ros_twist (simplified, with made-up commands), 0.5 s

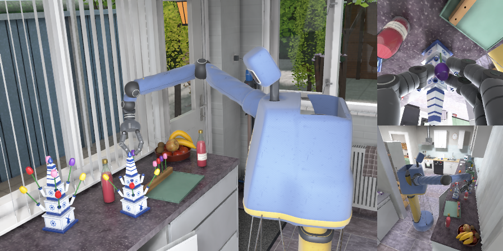R 822 -195 1207, -17 37 -91, -93 -38 2, 14, tips 0 -19 175, 15 18 178, -15 17 177. Base. Camera -47 1626 1950, 27 -92 -29, -96 -27 -5

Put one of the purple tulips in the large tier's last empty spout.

twist: {linear: {x: 0.011, y: 0.034, z: 0.002}, angular: {x: 0.14, y: 0.07, z: 0.00}}
gripper: {position: 0.000}
thumb: {thumb_x: 0.000, thumb_y: 0.000, thumb_z: 0.000}
index: {index_x: 0.000, index_y: 0.000, index_z: 0.000}
middle: {middle_x: 0.000, middle_y: 0.000, middle_z: 0.000}
cmd_vel: {linear: {x: 0.000, y: 0.000}, angular: {z: 0.000}}
